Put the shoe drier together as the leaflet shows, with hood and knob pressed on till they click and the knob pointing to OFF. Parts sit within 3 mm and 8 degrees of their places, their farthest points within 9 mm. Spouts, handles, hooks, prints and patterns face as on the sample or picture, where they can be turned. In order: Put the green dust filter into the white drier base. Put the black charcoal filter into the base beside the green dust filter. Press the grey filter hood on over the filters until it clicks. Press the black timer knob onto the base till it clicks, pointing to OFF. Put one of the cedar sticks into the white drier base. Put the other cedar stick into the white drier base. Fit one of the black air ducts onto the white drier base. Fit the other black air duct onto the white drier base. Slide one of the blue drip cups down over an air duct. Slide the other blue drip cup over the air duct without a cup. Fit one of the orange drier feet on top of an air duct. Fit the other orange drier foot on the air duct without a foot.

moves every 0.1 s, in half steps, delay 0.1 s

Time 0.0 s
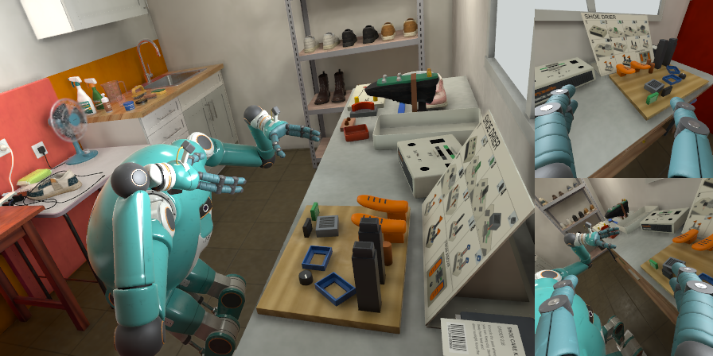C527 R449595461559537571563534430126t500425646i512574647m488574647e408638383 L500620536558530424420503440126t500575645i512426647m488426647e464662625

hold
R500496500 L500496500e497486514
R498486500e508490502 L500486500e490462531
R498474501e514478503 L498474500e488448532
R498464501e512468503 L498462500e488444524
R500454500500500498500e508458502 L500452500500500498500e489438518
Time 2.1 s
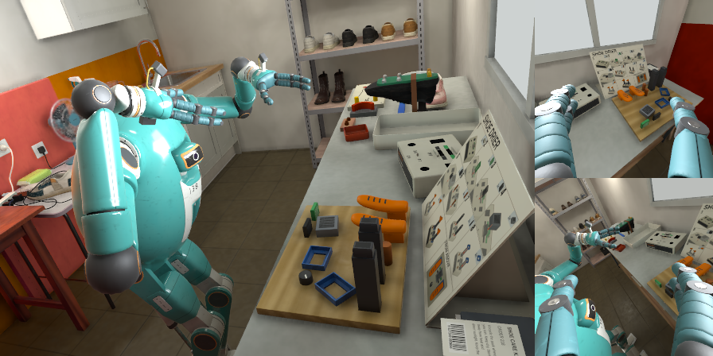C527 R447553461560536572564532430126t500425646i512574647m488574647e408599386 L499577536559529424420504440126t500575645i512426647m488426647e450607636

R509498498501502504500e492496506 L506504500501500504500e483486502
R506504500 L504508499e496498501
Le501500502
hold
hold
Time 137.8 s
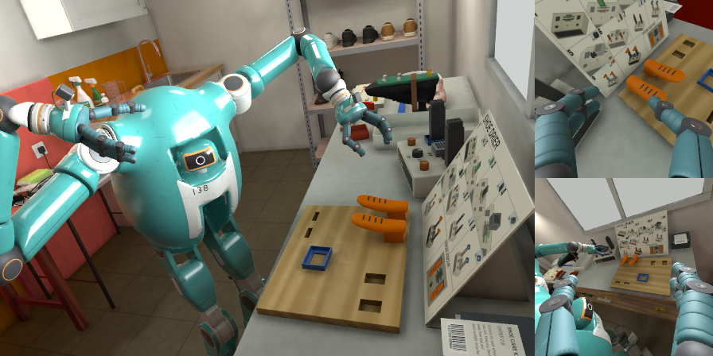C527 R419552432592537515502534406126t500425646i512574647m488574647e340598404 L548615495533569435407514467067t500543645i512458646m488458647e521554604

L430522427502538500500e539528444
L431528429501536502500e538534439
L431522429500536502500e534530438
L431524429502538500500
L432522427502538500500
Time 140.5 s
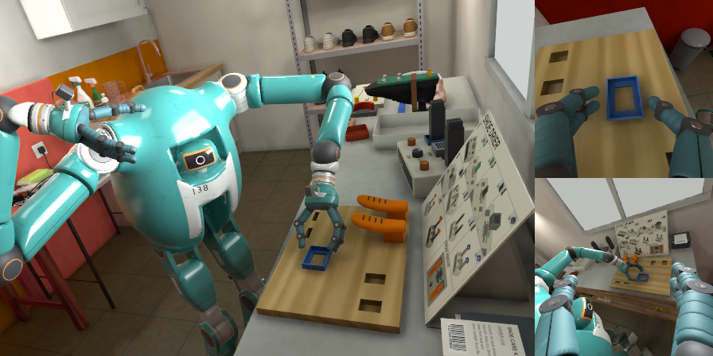C527 R419552432592537515502534406126t500425646i512574647m488574647e340598404 L499650446472571436414511550067t500542645i512459647m488458647e537585551

L497520495t500501500i500501500m500501500
L499512498t500501500i500499500
Li500499500
hold
Lt500496500i500504500m500504499
Lt500495500i500505500m500505499
Li500505500m500505500
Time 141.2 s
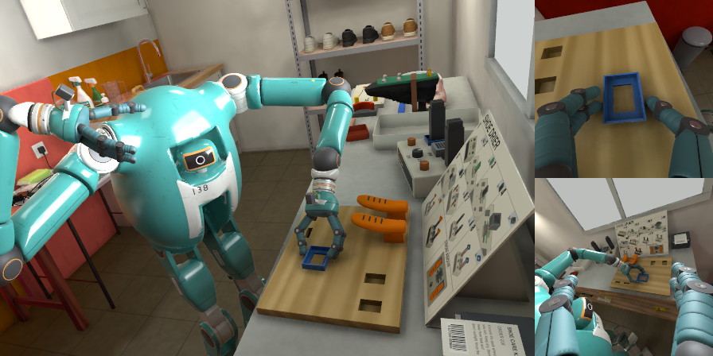C527 R419552432592537515502534406126t500425646i512574647m488574647e340598404 L499655445472571436414511550062t500540645i512461647m488461647e536588549

Lt500497500i500502500m500502500
Lt500488498i500509499m500509499
Lt500481495i500514497m500515497
L500496500i500513497m500515497
L500482500t500487498i500507499m500515498
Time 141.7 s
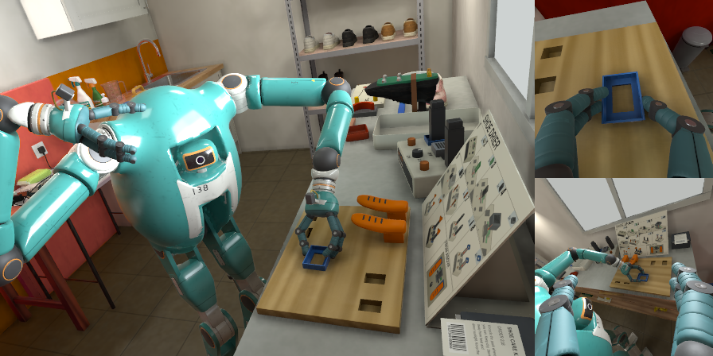C527 R419552432592537515502534406126t500425646i512574647m488574647e340598404 L499655445472571436414511550045t500532644i512474645m488464646e536588549

L502462500t500493500i500499501m500513499
L511442507500496500500t500497500i500496502m500511499
L523430514500488500500t500498500i500494502m500510499e507452529
L545432526500476500500t500498500i500495501m500508499e507452545
L562446538500468500500t500498500i500496501m500507499e504462559
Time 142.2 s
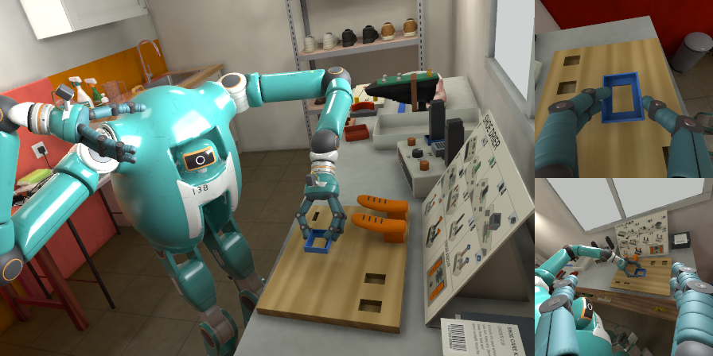C527 R419552432592537515502534406126t500425646i512574647m488574647e340598404 L501643446474571434412511547046t500533645i512474646m488464647e537581553

L570458542500464500500t500498499i500497500m500506499e501472562
L572462543500462500500t500498499i500497500m500505499e497474559
L572466543500462500500
L572468541500462500500t500498500
L570470540500462500500
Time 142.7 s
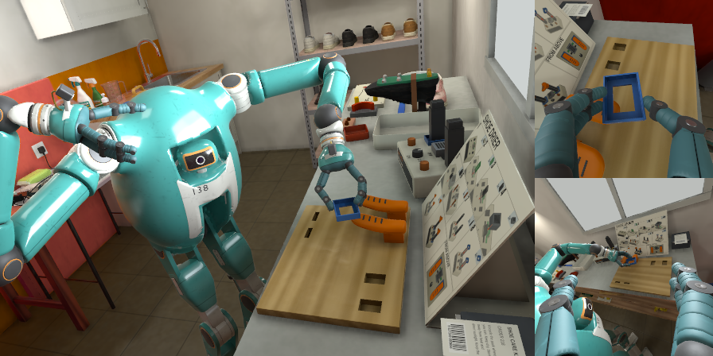C527 R419552432592537515502534406126t500425646i512574647m488574647e340598404 L522630458500571430401511512050t500534645i512469646m488465647e537572569

L570470542500462500500t500498500m500504500
L568468540500464500500i500499500
L570468540500464500500
L572470541500462500500
L572468541500462500500
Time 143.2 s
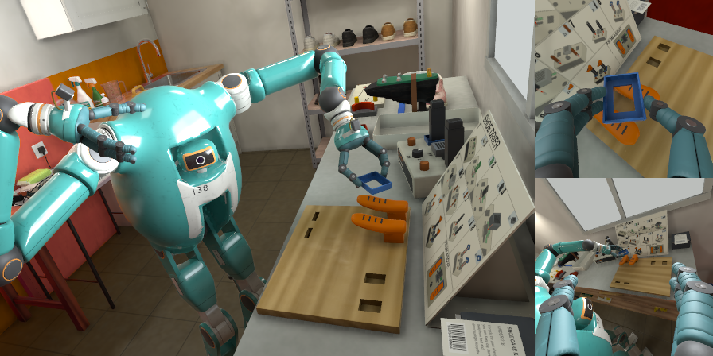C527 R419552432592537515502534406126t500425646i512574647m488574647e340598404 L542622469523571434403511478051t500535646i512468646m488465647e535567580

L572470541500462500500t500498500e491476520
L570468540500462498500
L570468540500464498500
L570470540500464500500
L570470540500462500500
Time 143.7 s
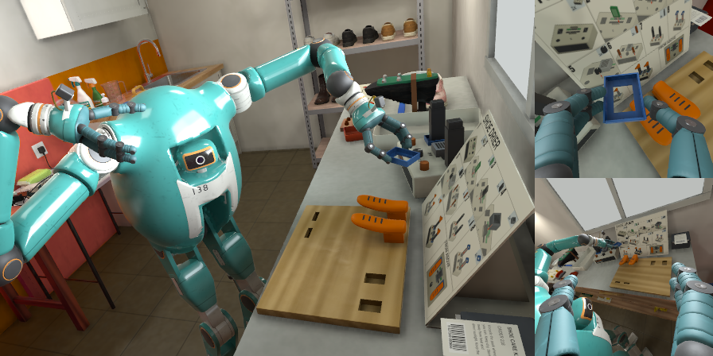C527 R419552432592537515502534406126t500425646i512574647m488574647e340598404 L562614481545571446417512446051t500535646i512468646m488465647e533562585

L573468539500462498500
L573468539500462498500
L571468538500462500500
L571470538500462500500
L570470540500462500500
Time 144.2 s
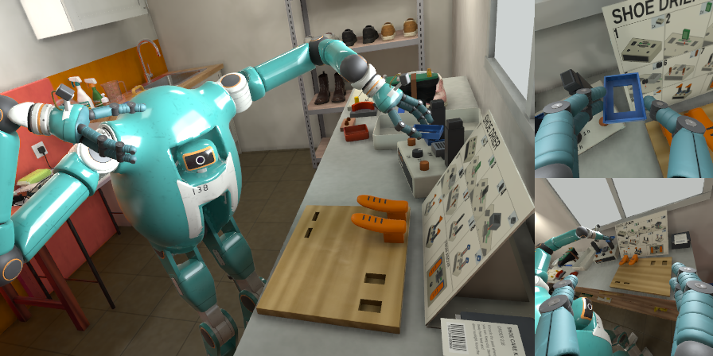C527 R419552432592537515502534406126t500425646i512574647m488574647e340598404 L582605492561571465441512420051t500535646i512468646m488465647e532560585

L570474540500464498500
L571482538500464498500e505494479
L565494535500466500500
L555506528500472500500
L534520519502482499500
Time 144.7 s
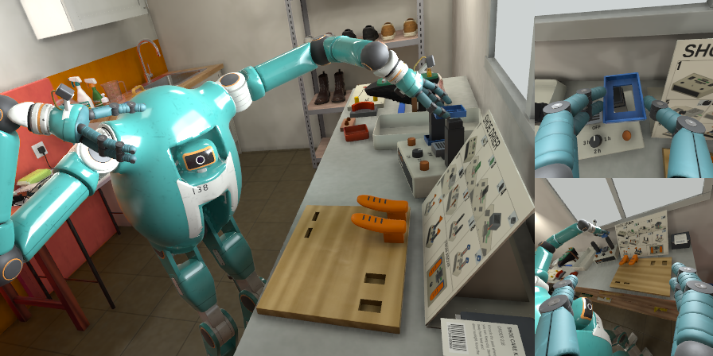C527 R419552432592537515502534406126t500425646i512574647m488574647e340598405 L599600502569571485467512406051t500535646i512468646m488465647e534559580

L516526508502492499500
L505518503500496500500
hold
hold
hold
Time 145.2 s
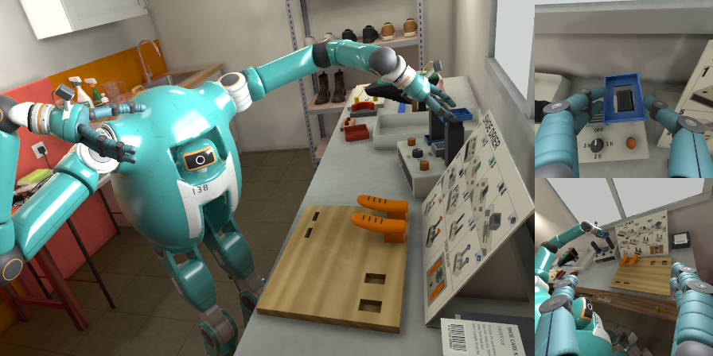C527 R419552432592537515502534406126t500425646i512574647m488574647e340598405 L604605504570571492476513404051t500535646i512468646m488465647e535562578

hold
L498504500500500494500
L496506499498500491500
L498510500498500493500
L500512500
L500518500
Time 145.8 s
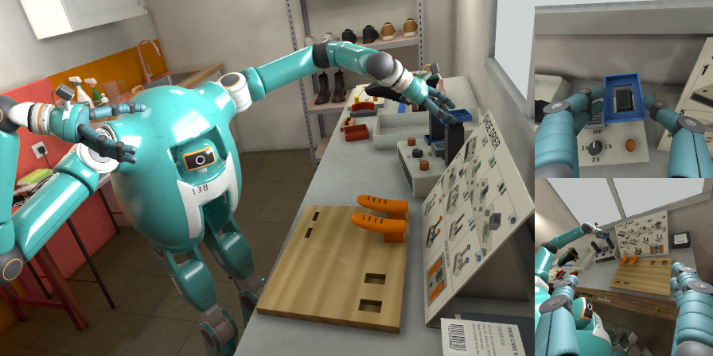C527 R419552432592537515502534406126t500425646i512574647m488574647e340598405 L603606504573568491476513404051t500535646i512468646m488465647e535562579

L500520500
L500520500
L500520498
L500524498
L500528500
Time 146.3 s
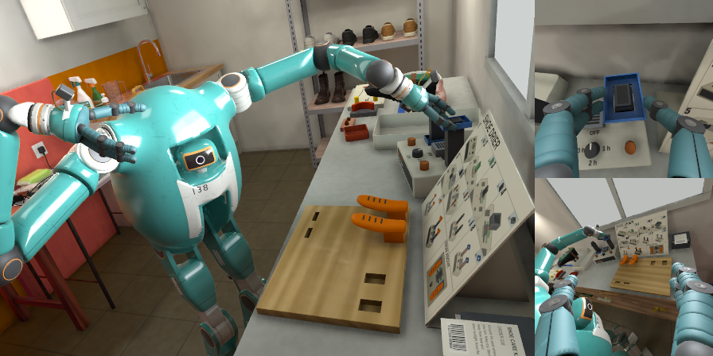C527 R419552432592537515502534406126t500425646i512574647m488574647e340598405 L603611504573568491476513404051t500535646i512468646m488465647e535564579

L500538500
L500548500
L500558500
L500560500
L500560500
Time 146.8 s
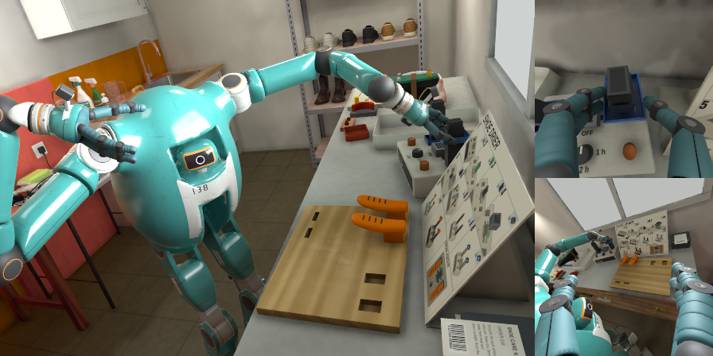C527 R419552432592537515502534406126t500425646i512574647m488574647e340598405 L603622504573568491476513404051t500535646i512468646m488465647e535569578

L500560500
L500554500
L500546500
L500534500
L500526500
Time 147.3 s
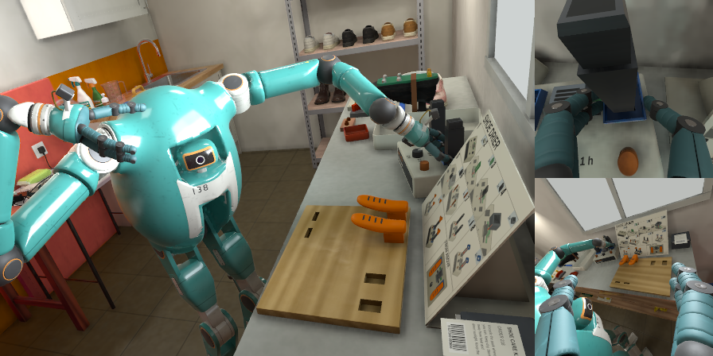C527 R419552432592537515502534406126t500425646i512574647m488574647e340598405 L603636504573568491476513404051t500535646i512468646m488465647e536576576

L500514500
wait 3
Lt500499500m500502500
Lt500499500m500501500
Lt500502500i500498500m500498500
Lt500503500i500497500m500497500
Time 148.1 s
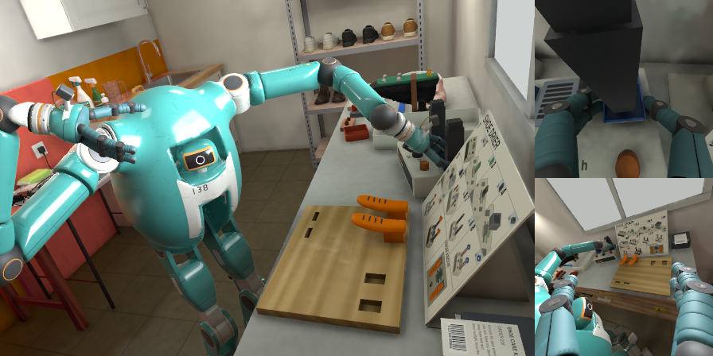C527 R419552432592537515502534406126t500425646i512574647m488574647e340598405 L603641504573568491476513404052t500536646i512468646m488465647e536577576

Lt500504500i500496500m500496500
Li500496500m500498500
Lt500501499
hold
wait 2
L487488501
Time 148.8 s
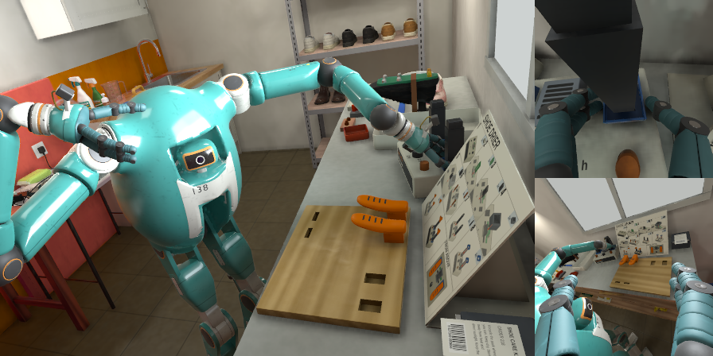C527 R419552432592537515502534406126t500425646i512574647m488574647e340598405 L603641504573568491476513404059t500539645i512463646m488462647e536577576

L477474502m500500499e499478510
L468458504
L468444504
L481420503t500496500i500503500m500504500
L494408500t500498500i500501500m500502500
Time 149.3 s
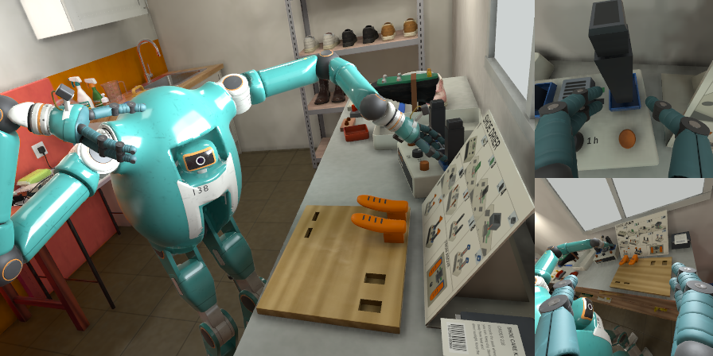C527 R419552432592537515502534406126t500425646i512574647m488574647e340598404 L597632505573567491476513404059t500539645i512463646m488462646e536572579

L498398500t500494500i500504500m500504500
L499394498t500500501i500500501m500500501
L494396492i500499500m500499500
L487402484499500504500t500502500m500499500
L470422465500502508500e502472474
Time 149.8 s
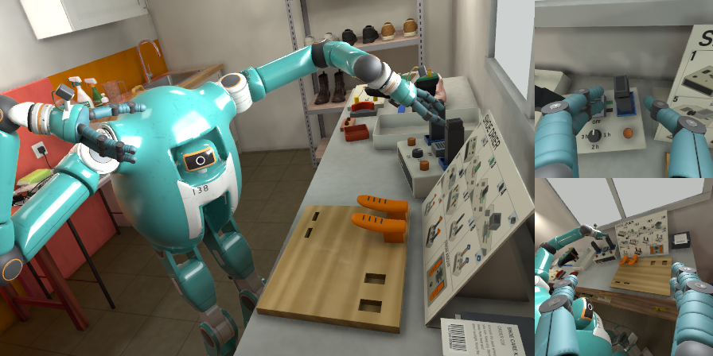C527 R419552432592537515502534406126t500425646i512574647m488574647e340598404 L596603504573568491476513404055t500536646i512464647m488464647e534562581

L454452447499504510500e506480458
L444496436501504513500
L440532433500504515500
L440556433500504515500
L442558434501502513500
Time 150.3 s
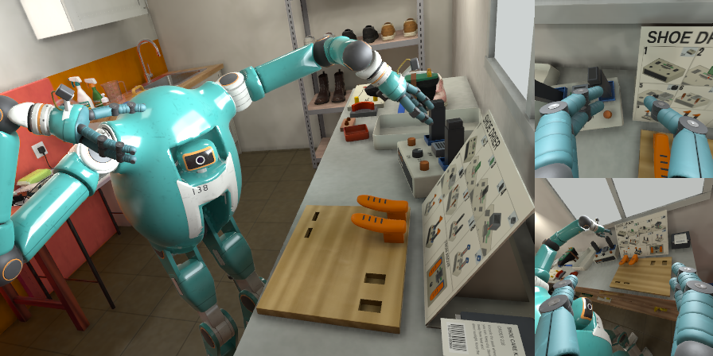C527 R419552432591537515502534406126t500425646i512574647m488574647e340598404 L582599489565576489472510405056t500537645i512464646m488464647e536559571

L444558436501502513500
L442560436500504515500
L441560438500504515500
L444560436501504513500
L444558436499504512500
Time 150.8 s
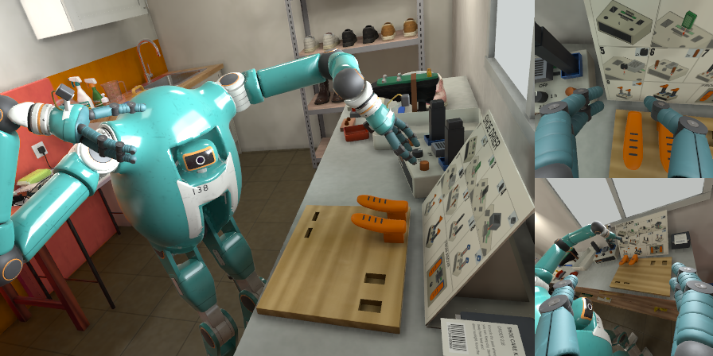C527 R419552432592537515502534406126t500425646i512574647m488574647e340598404 L566615472554583488468507406056t500537645i512464646m488464647e538567555

L444558436499504514500
L443560438500504515500
L447560441501504513500
L452556447499504510500
L462550455500502508500
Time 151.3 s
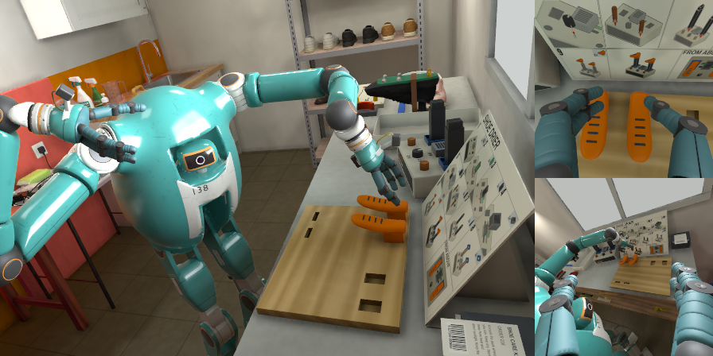C527 R419552432591537515502534406126t500425646i512574647m488574647e340598404 L551632455544589486464503407056t500537645i512464646m488464647e535576538

L474542473
L487532486499502504500
L495516495
hold
hold
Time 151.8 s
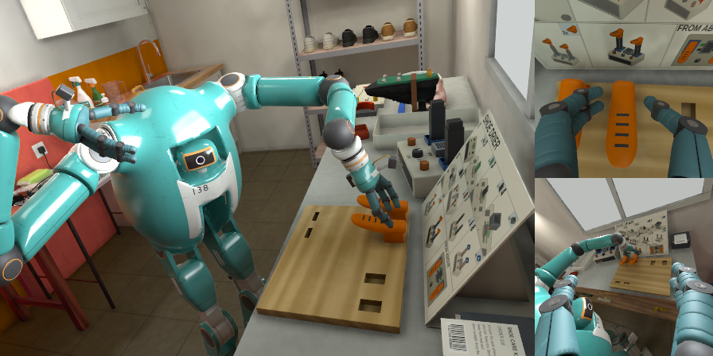C527 R419552432592537515502534406126t500425646i512574647m488574647e340598404 L546640450540591486463502407056t500537645i512464646m488464647e533582532

hold
L500500500
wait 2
L502514500500498500500
L502528500499498498500
L502536500
L502538500
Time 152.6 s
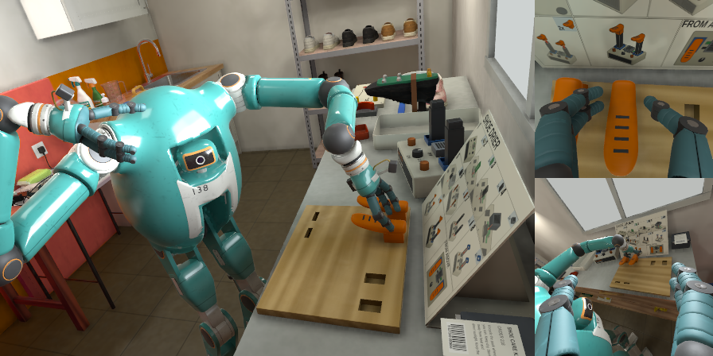C527 R419552432592537515502534406126t500425646i512574647m488574647e340598404 L546644450541590485464501407056t500537645i512464646m488464647e532583532

L502538500500498500500t500495500i500504500m500504500
L502536499t500498500i500502500m500502500
L502532499t500494499i500505499m500505499
L502526500t500501500i500501500m500500499
L502514500m500499500
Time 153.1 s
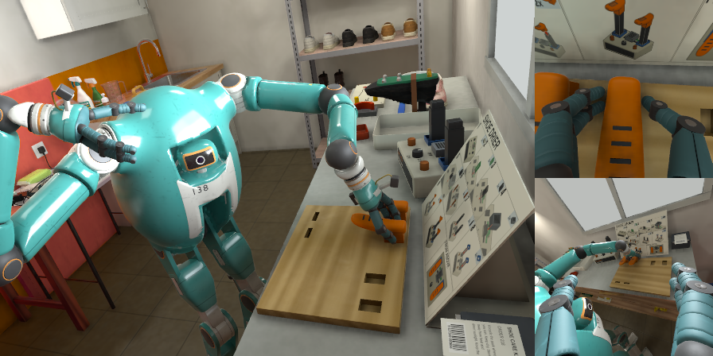C527 R419552432592537515502534406126t500425646i512574647m488574647e340598404 L547653450541590486465501407048t500533645i512467646m488468646e531588531

L500506500i500499501
hold
Lt500496500i500504500m500504500
Lt500488500i500512500m500512500
Li500512500
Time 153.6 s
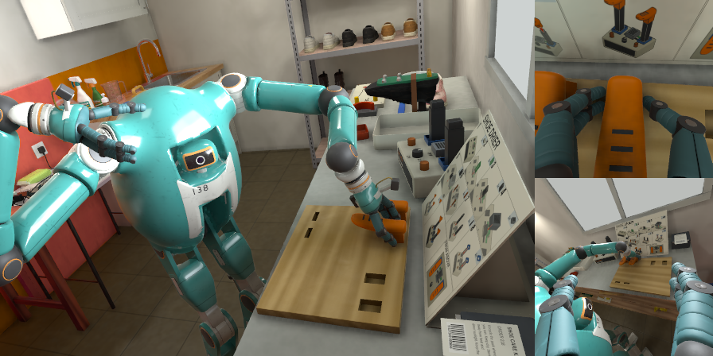C527 R419552432592537515502534406126t500425646i512574647m488574647e340598404 L547654450541590486465501407050t500534645i512467647m488467646e531589531

Lt500488500i500512500m500512500
Lt500496499i500503499m500502499
Lt500486495i500510496m500509497
Lt500476489i500518493m500517493
Lt500472487i500522492m500522492
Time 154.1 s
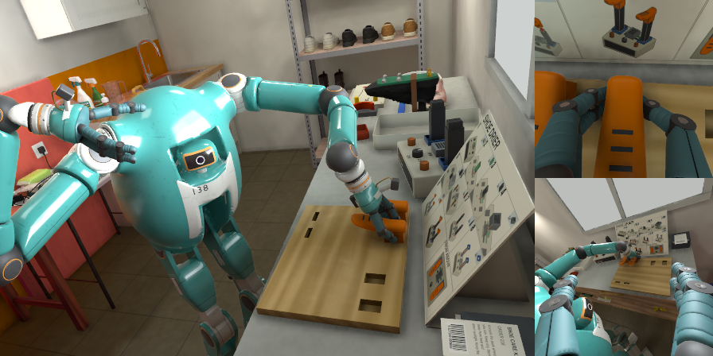C527 R419552432592537515502534406126t500425646i512574647m488574647e340598404 L547654450541590486464501407029t500523645i512477646m488477646e531589531

L500496500i500522492
L500484500t500472487i500523491m500523492
L500470500
L500462500
L500456500
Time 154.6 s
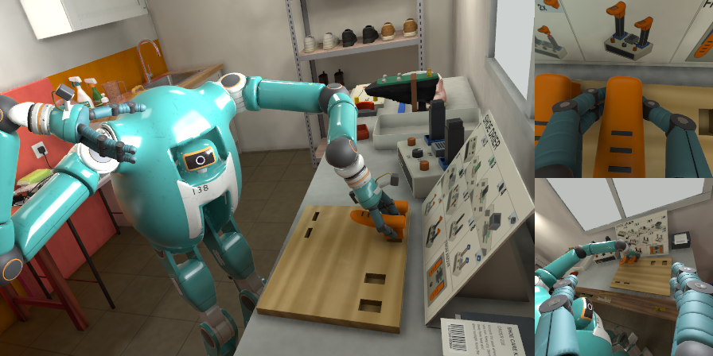C527 R419552432592537515502534406126t500425646i512574647m488574647e340598404 L547650450541590486465501407028t500522645i512477646m488477646e532588531

L501442504
L507432514e510458517
L524434537e517456539
L542444562500496502500
L553456577500494502500
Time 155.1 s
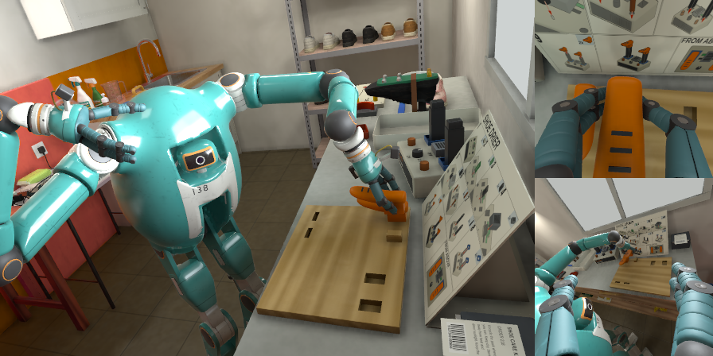C527 R419552432592537515502534406126t500425646i512574647m488574647e340598404 L550635455541590486465501406028t500522645i512477646m488477646e534579535

L554462582500494500500
L553468584502494500500
L555468584502494500500
L555470584501494502500
L555472584500494502500
